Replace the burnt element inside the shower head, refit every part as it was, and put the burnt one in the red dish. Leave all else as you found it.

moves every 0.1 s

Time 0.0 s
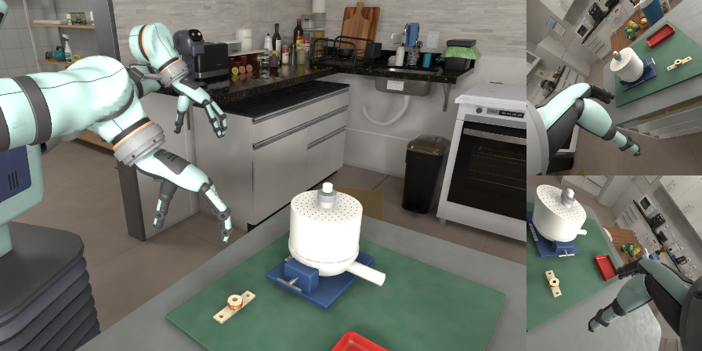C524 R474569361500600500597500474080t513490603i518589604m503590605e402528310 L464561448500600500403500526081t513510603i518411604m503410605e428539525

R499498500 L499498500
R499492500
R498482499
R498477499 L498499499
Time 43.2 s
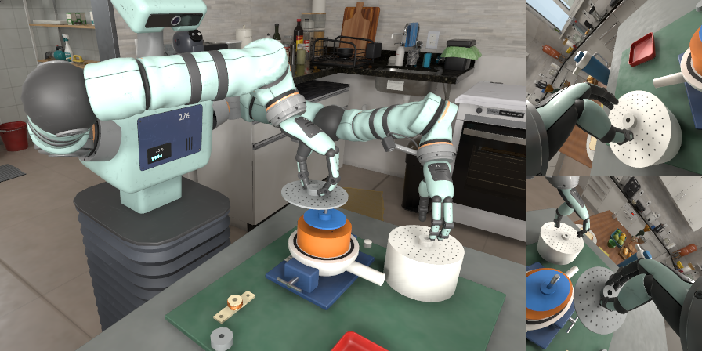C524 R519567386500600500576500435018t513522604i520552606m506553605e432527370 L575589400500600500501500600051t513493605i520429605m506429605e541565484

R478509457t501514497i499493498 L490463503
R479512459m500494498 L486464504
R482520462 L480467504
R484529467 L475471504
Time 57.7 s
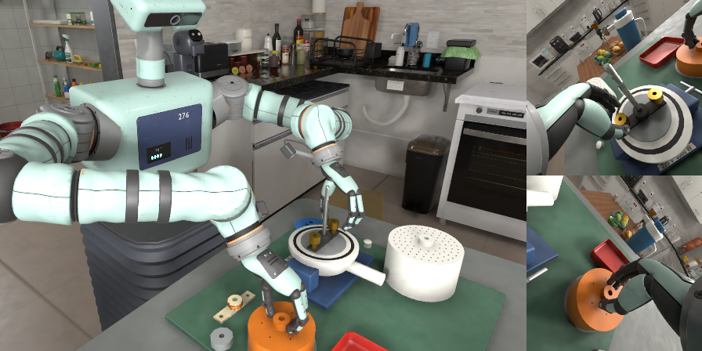C524 R506607359500600500576500436029t512517605i520559605m505560605e415551358 L535597412487598484424500565034t513484605i520437605m505438605e548572503

Rt500497500 L501500485
L506498485
L511498488e496505491
L515498496
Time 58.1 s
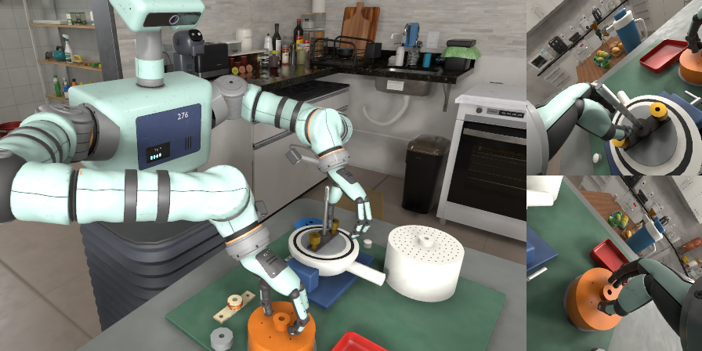C524 R506607359501600500576500436035t512515605i520563605m505563606e415551358 L538597406486598485424500565036t515486605i520437605m505438605e546573498

L517498505t498495499
L512498514t496497499
L504499519t495499500
L495499517t497502500
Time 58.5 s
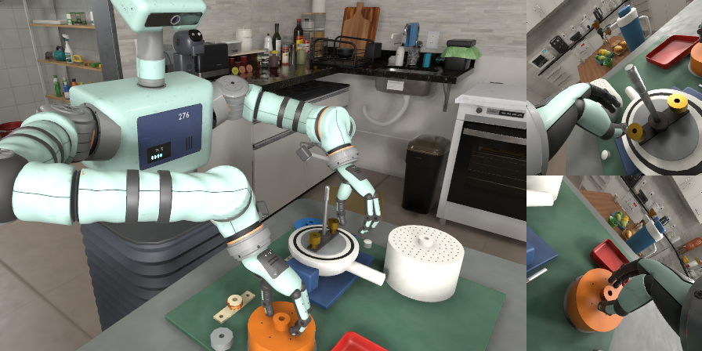C524 R506607359500600500576500436035t512515605i520563605m505563606e415551358 L542597411487598484424500565031t512481604i520437605m505438605e548574503

L488498512
L485498503t501503500
L485499496t502503501
L489499490
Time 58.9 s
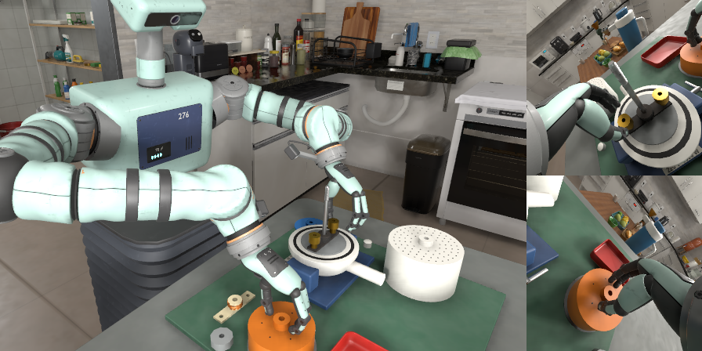C524 R506607360500600500576500436035t512515605i520563605m505563606e415551358 L537597412487598484424500565036t509486604i520437605m505438605e548573503

L494498486t505500501
L502498485t506496500
L509499488t504494500
L514499496t501493499
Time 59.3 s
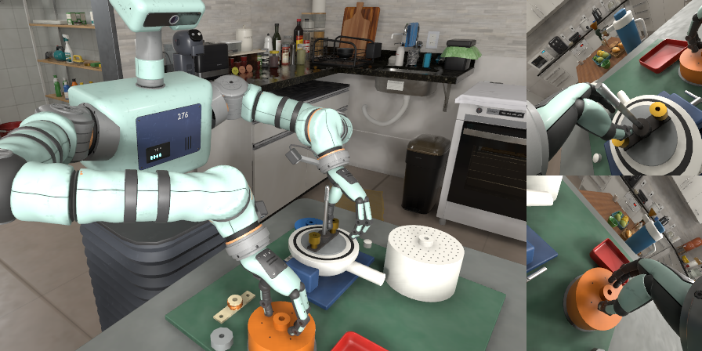C524 R506607359501600500576500436035t512515605i520563605m505563606e415551358 L538597406487598485424500565036t517487605i520437605m505438605e546573498

L516498505t499493499
L512498513t497496499
L504499518t495499500
L495499517t496501500
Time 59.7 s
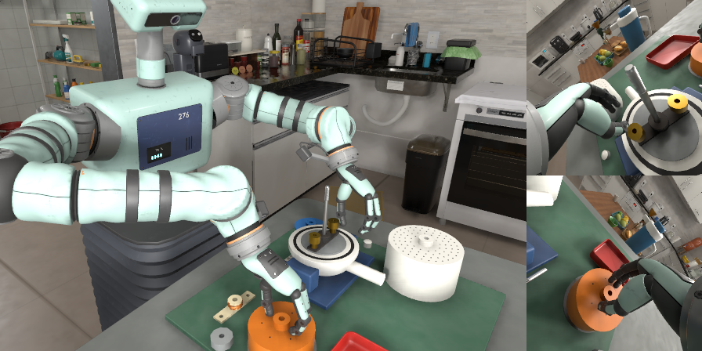C524 R506607359500600500576500436035t512515605i520563605m505563606e415551358 L542597411487598484424500565029t514479604i520437605m505438605e548573503

L488498512t497504501
L485498503t499504501
L485499496t500505501
L488499490t503505501
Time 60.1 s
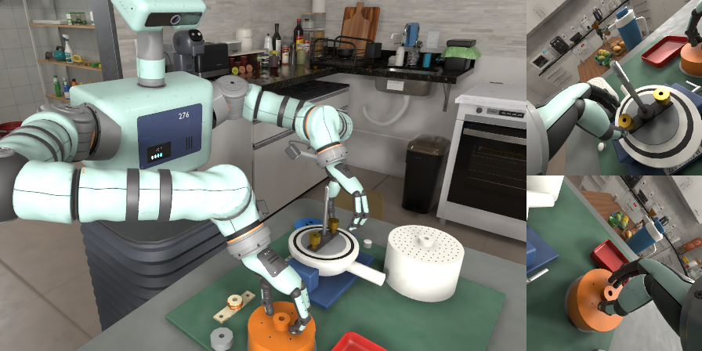C524 R506607360500600500577500436035t512515605i520563605m505563606e415551358 L537597412487598484424500565035t507485604i520437605m505438605e548573503

L493499486t506502500
L501498485t507498500
L509498487t506495500
L515498495t503493499
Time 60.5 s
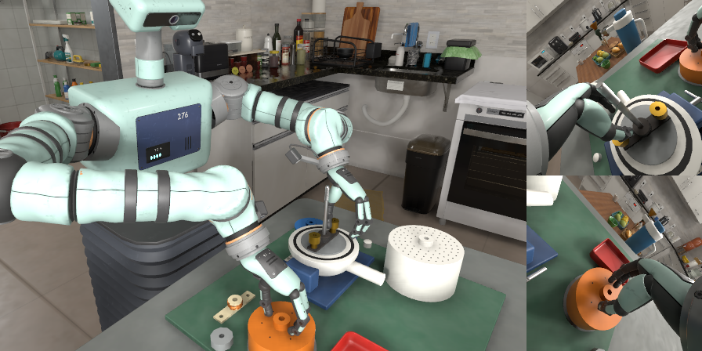C524 R506607359501600500576500436035t512515605i520563605m505563606e415551358 L538597406487598485424500565039t516489605i520437605m505438605e546573498

L517498504t500492499
L512499513t497494499
L505499518t494497500
L496499517t493502501
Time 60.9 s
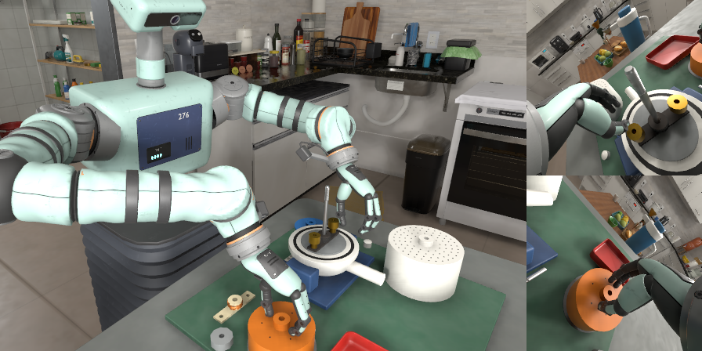C524 R506607359500600500576500436035t512515605i520563605m505563606e415551358 L542597411487598484424500565027t515477603i520437605m505438605e548573503

L488499512t494505501
L485499504t497507501
L485498497t499506501
L490498496t502506501
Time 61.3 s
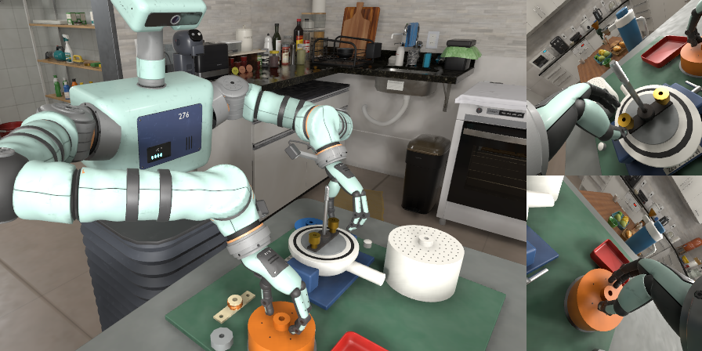C524 R506607360500600500576500436035t512515605i520563605m505563606e415551358 L537597412487598484424500565034t507484604i520437605m505438605e548573504

Lt505503501
Lt506501500
hold
Lt504497500
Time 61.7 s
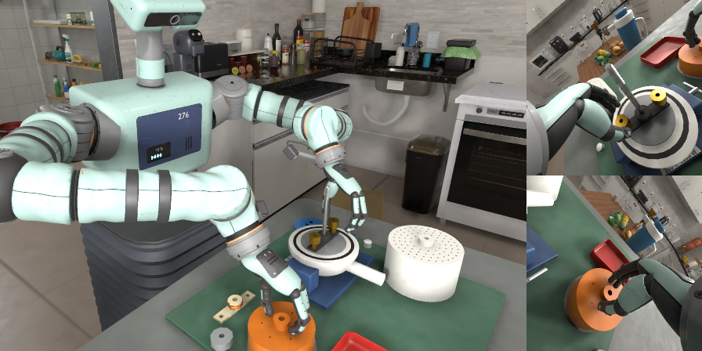C524 R506607359500600500576500436035t512515605i520563605m505563606e415551358 L536597412487598484424500565038t513488605i520437605m505438605e548573503

hold
R500499501 Lt502496500
Lt501495499
R500499501 L500499501t501495499
Lt500494499
hold
Lt500494500
L500498497t499493500
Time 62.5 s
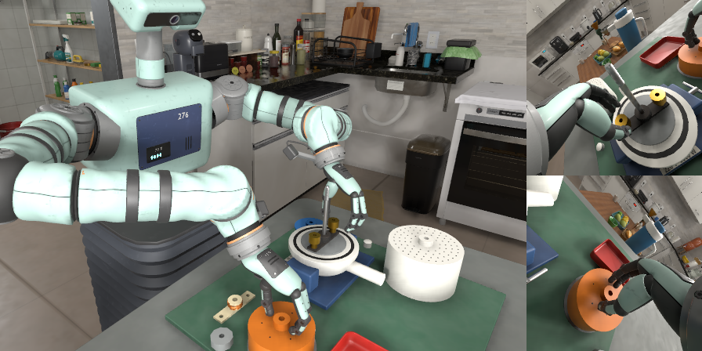C524 R506607359501600500576500436035t512515605i520563605m505563606e416551358 L536597412487598484424500565036t514486605i520437605m505438605e548573503

L498497491
L501497488t500492499
L507498487t501490499
L513499491t499489498
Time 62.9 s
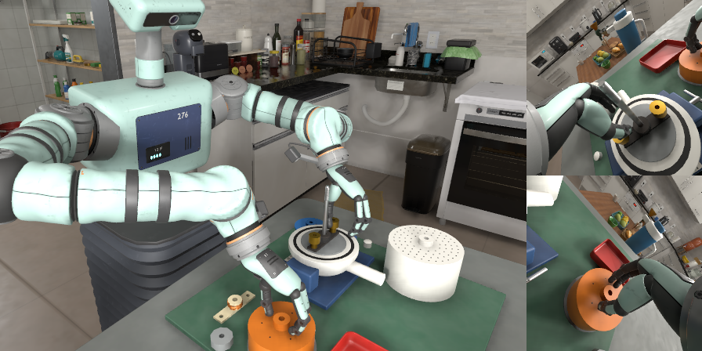C524 R506607359501600500576500436035t512515605i520563605m505563606e416551358 L538596406486598484424500565034t516484605i520437605m505438605e547573499

L516499500t497491498
L514499510
L507498516t499503501
L499498517t500506501
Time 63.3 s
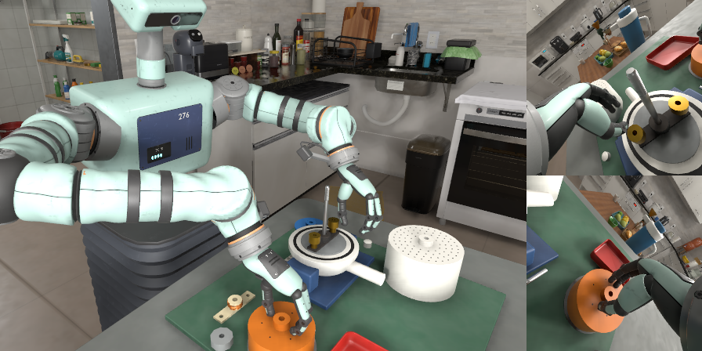C524 R507607360500600500576500436035t512515605i520563605m505563606e416551358 L543596410487598484424500565029t513479604i520437605m505438605e548573502

L491498513
L487498507
L485499500t501503501
L487499493
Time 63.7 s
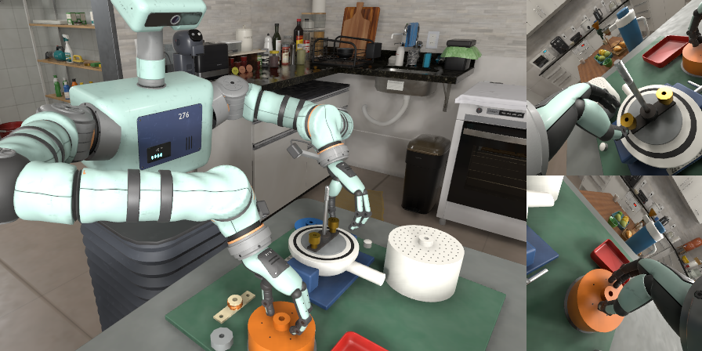C524 R507607360500600500576500436035t512515605i520563605m505563606e416551358 L538596412487598484424500565035t510485604i520437605m505438605e548572504

L490498487
L497498485t505498500
L506499486t505495500
L512499491t503492499
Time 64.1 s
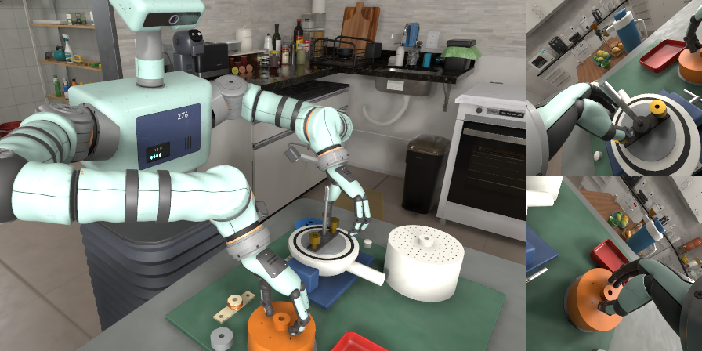C524 R506607359501600500576500436035t512515605i520563605m505563606e416551358 L537596407486598485424500565040t516490605i520437605m505438605e547572499

L517499499t500491499
L515499509t497492499
L509499517t495496499
L500498518t494500500
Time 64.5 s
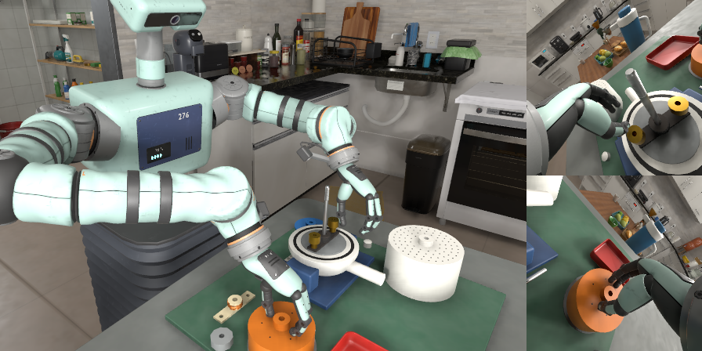C524 R507607359500600500576500436035t512515605i520563605m505563606e415551358 L543596410487598484424500565030t515480604i520437605m505438605e548572502

L491498514t496502500
L486498507t499504501
L485499499e498504493
L487499496503500498500
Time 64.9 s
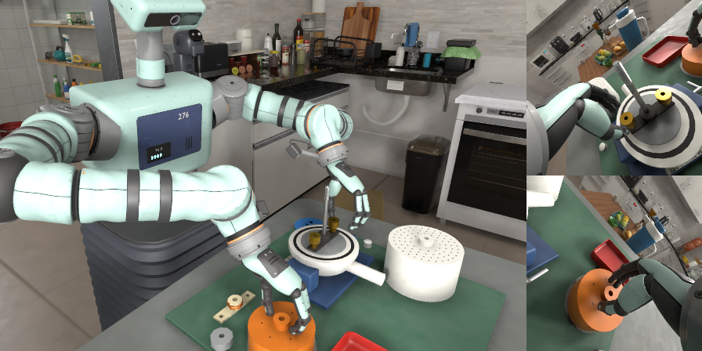C524 R506607360500600500576500436035t512515605i520563605m505563606e416551358 L537596412487598485424500565035t511485605i520437605m505438605e548573504

L490499499507500495500t502501500
L492498502509500492500
L492498503510500491500
L494498503508500493500t500499500
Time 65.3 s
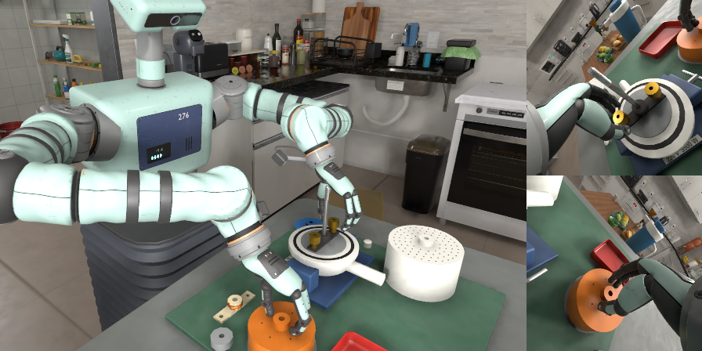C524 R506607359500600500576500436035t512515605i520563605m505563606e416551358 L534596413499600498424500565035t513485605i520437605m505438605e547568497

hold
hold
hold
Lt500495500i500505500m500505500
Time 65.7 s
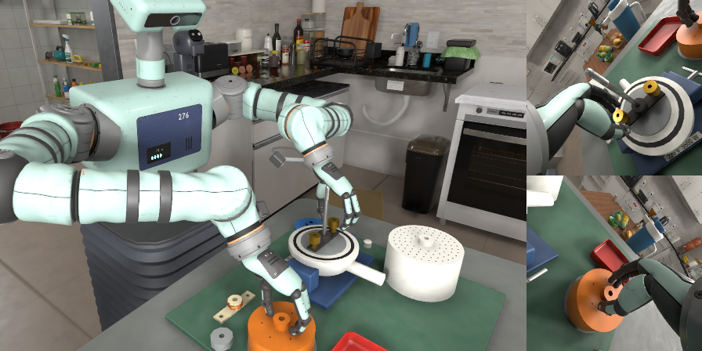C524 R506607359500600500576500436035t512515605i520563605m505563606e415551358 L534596413500600500424500565033t513484605i520437605m505438605e547567496

hold
Lt500495500i500505500m500505500
Lt500496500i500505500m500505500
Lt500496500i500505500m500505500
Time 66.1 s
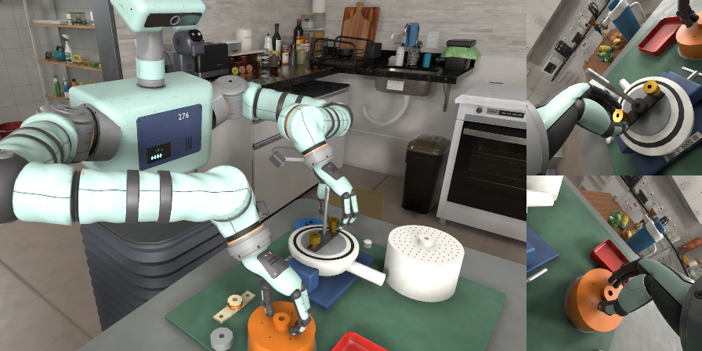C524 R506607359501600500576500436035t512515605i520563605m505563606e415551358 L534596413500600500424500565021t513478605i520444605m505445605e547567496

Lt500496500i500505500m500505500
Lt500496500i500505500m500505500
Lt500501500i500501500m500505500
Lt500498499i500502499m500501499
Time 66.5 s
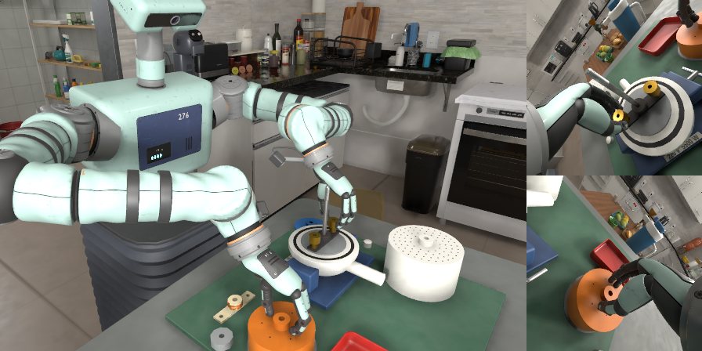C524 R506607359501600500576500436035t512515605i520563605m505563606e415551358 L534596413500600500424500565016t513477605i520447606m505450606e547567496

Lt500492498i499504499m500502499
Lt501487497i499506499m500503498
Lt501490498i499505499
L499498501
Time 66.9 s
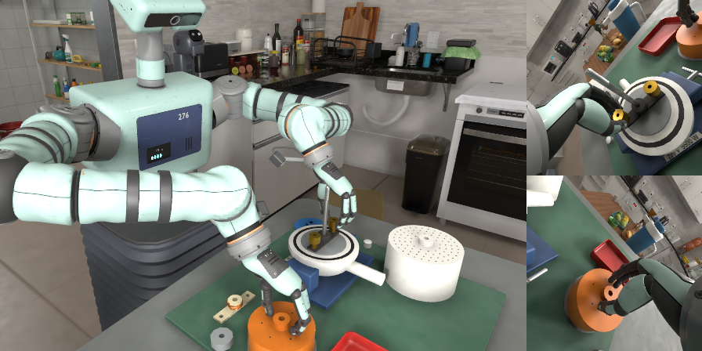C524 R506607359501600500576500436035t512515605i520563605m505563606e415551358 L534596413500600500424500565014t512475605i520447606m505449605e547567496

L499496501
hold
L500497501
hold
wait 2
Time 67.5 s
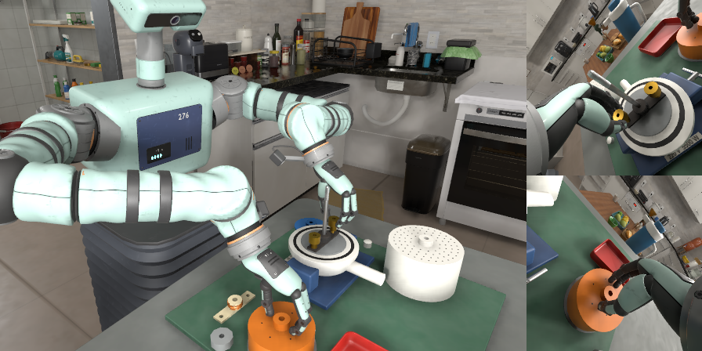C524 R506607359501600500576500436035t512515605i520563605m505563606e415551358 L534596413500600500424500565014t512475605i520447606m505449605e547566496

R500489502t500501500i500499500 L499492501
R500479503 L499485501
R501473506 L499480502
R502470510 L500479504500501500500
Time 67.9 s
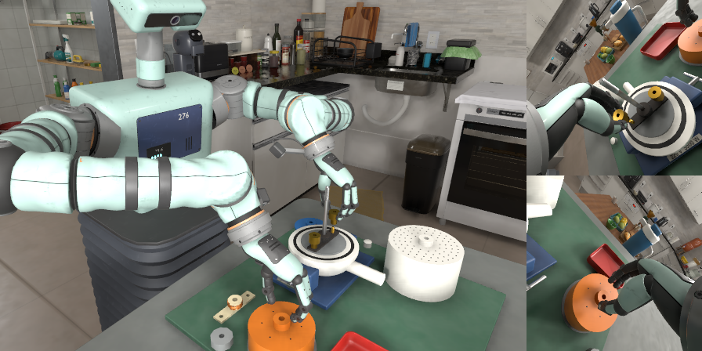C524 R507601360501600500576500436034t512516605i520562605m505563606e416547359 L534592413500600500424500565014t512475605i520447606m505449605e547563496

R504469515 L505487513500505500500
R507470519501500499500 L511497524500510500500
R509475525503500498500 L516507534500514500500
R511480530504500497500 L518513540500516500500t502491498i499506498e505525550
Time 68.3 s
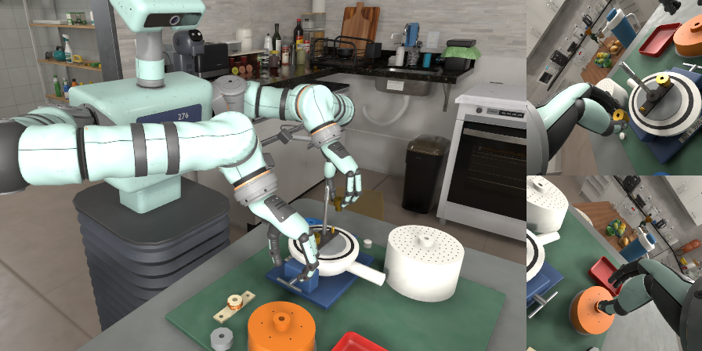C524 R510588368502600502576500436034t513516605i520562605m505563606e419541360 L539589422500600500434500575014t512475605i520447606m505449605e550565508

R512488534505500496500 L517517538500516500500t502489497m500504498
R511494535505500496500 L514520531501515500500t502488496i499507497
R511498534505500496500 L509530520501509500500t502487496m500505498
R511499532505500496500 L504539510
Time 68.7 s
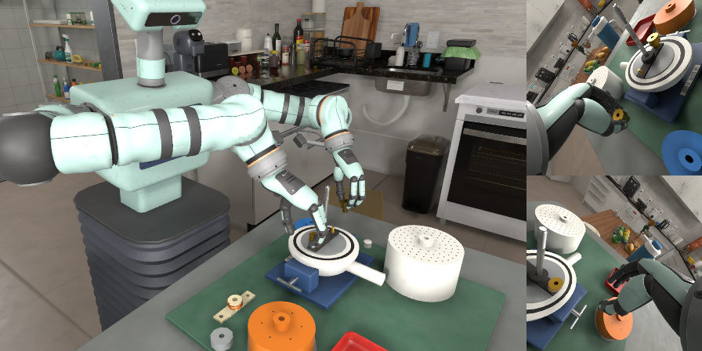C524 R516585384508599510576500435034t513516605i520562605m505563606e426541363 L545600436500600500450500587013t513475604i521447605m506450605e550575527

R510500530504500496500 L501537503
R509500528503500497500 L499528501
R507499523503500498500 L498519500
R505498517502500498500 L498513500
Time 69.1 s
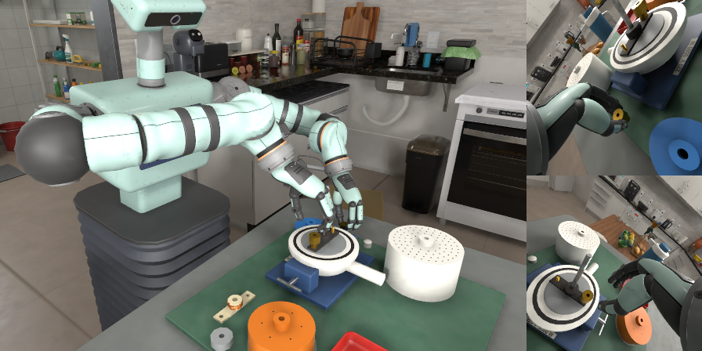C524 R521585396512598515576500435034t513516605i520562605m505563606e433542366 L546614437500600500451500587013t513475604i521447605m506449605e547583529

R502498509 L498506501
R499499503
L499499500
hold
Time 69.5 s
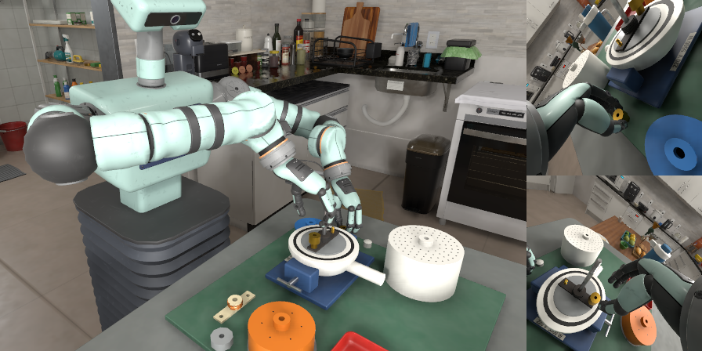C524 R521585398513598515576500435034t513516605i520562605m505563606e434542366 L546616437500600500450500587013t513475604i521447605m506450605e547584530

hold
hold
R502507502
R504515503
R504518503e507517501
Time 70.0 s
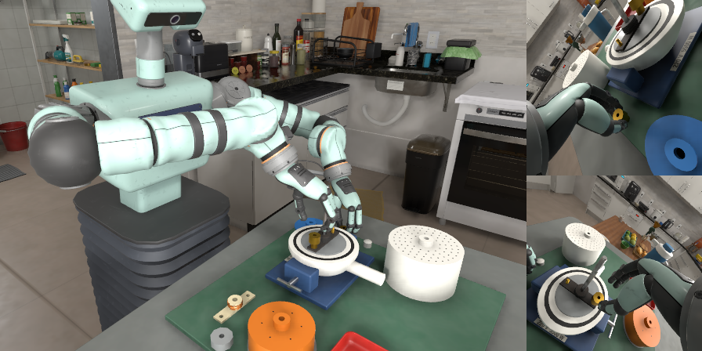C524 R523589399513598515576500435034t513516605i520562605m505563606e435544367 L546616437500600500450500587013t513475604i521447605m506450605e547584530

R503517502e505517500 L499499500500501500500
R501515502e503512500
R499512499
R500506492 Lt503488496i498507498
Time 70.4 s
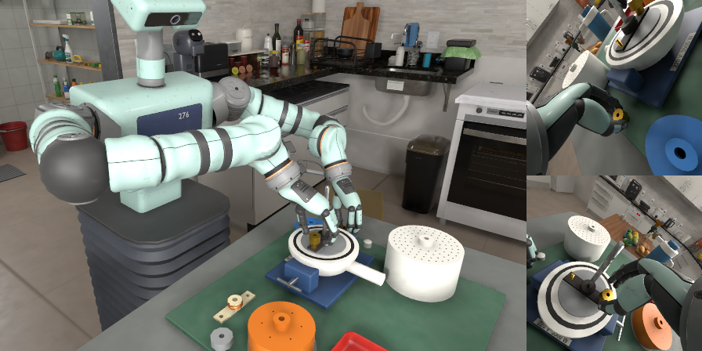C524 R524596399513598515576500435034t513516605i520562605m505563606e437549367 L546616437500600500451500587013t513475604i521447605m506450605e547584530

R502500484
R505498483
R510498487
R514499495t502505499
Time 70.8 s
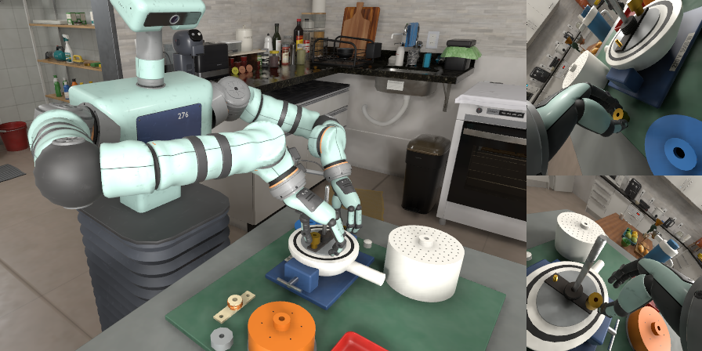C524 R526597393513598515576500435037t510512605i520562605m505563606e436550366 L546616437500600500451500587014t514475604i520447605m506450605e547584530

R515499504t503505499
R511498513t504503500
R503498518t504501500
R494499516t504498501
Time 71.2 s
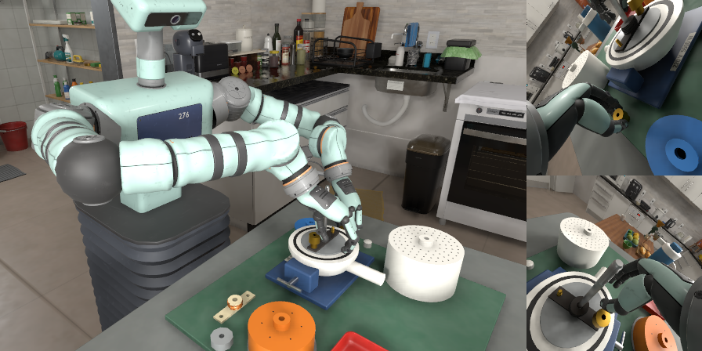C524 R531597396513598515576500435029t513521604i520562605m505563606e441550369 L546616437500600500451500587014t514475604i520447605m506450605e547584530

R487499512t502496501
R484499504t500494501
R484499496t498494501
R489498489t496496500
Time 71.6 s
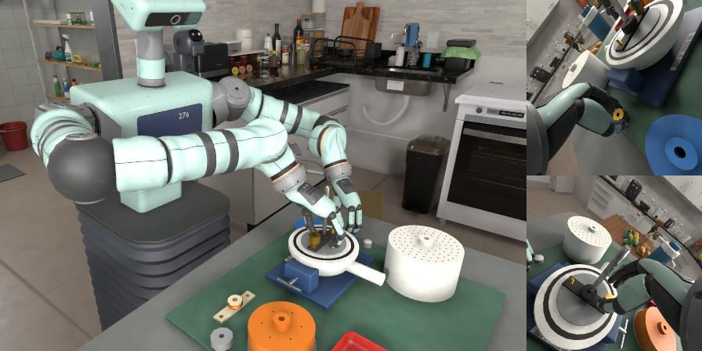C524 R526597399514598515576499435035t517515605i520562605m505563606e438549367 L546616437500600500451500587013t514475604i520447605m506450605e547584530

R494498485 Lt500488497m499504499
R502499485t495502499
R509498487t496505499
R514498495t498507500
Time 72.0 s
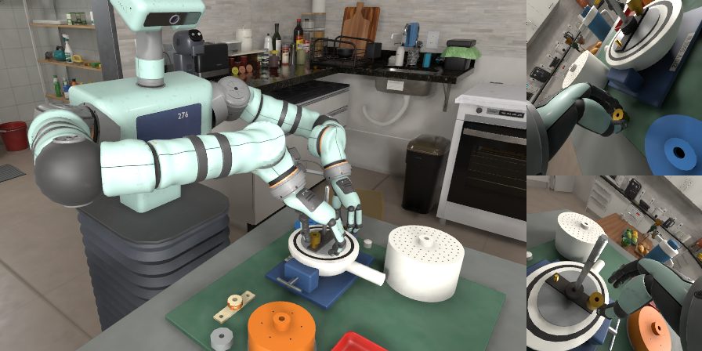C524 R526597393513598516576500435040t510510604i520562605m505563606e436550366 L546616437500600500451500587013t513475604i520447605m505450605e547584530

R516498503t501508500
R511498512t503506500
R503499518t505503500
R494499516t505499500
